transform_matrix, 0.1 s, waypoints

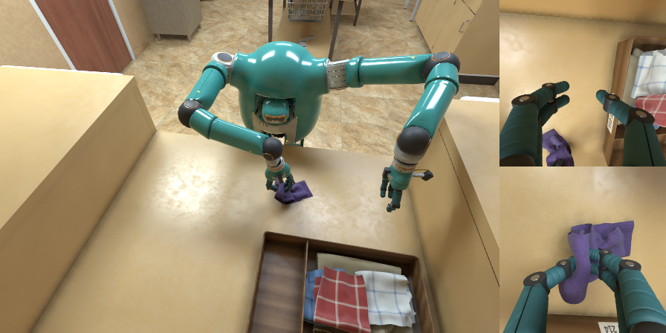R 432 77 57, -8 17 -98, -42 89 19, 8, tips 0 -13 145, 12 12 145, -12 12 146. L 491 418 162, 13 7 -99, 99 -1 13, 39, tips 0 29 146, 12 -28 147, -12 -28 147. Base. Camera 1010 120 878, -62 -17 -77, -22 98 -5
right matrix: -0.906 -0.416 -0.081 0.432 -0.424 0.890 0.169 0.077 0.002 0.187 -0.982 0.057; gripper: 0.008; thumb: 0.000 -0.013 0.145; index: 0.012 0.012 0.145; middle: -0.012 0.012 0.146
left matrix: -0.004 0.992 0.125 0.491 0.998 -0.005 0.070 0.418 0.070 0.125 -0.990 0.162; gripper: 0.039; thumb: 0.000 0.029 0.146; index: 0.012 -0.028 0.147; middle: -0.012 -0.028 0.147
base: 0.000 0.000 0.000

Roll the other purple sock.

right matrix: -0.905 -0.425 0.006 0.429 -0.425 0.905 -0.018 0.081 0.002 -0.018 -1.000 0.062; gripper: 0.000; thumb: 0.000 -0.004 0.141; index: 0.012 0.006 0.143; middle: -0.012 0.006 0.144
left matrix: 0.003 0.992 0.123 0.492 0.997 -0.013 0.078 0.419 0.079 0.122 -0.989 0.162; thumb: 0.000 0.028 0.146; middle: -0.012 -0.027 0.147
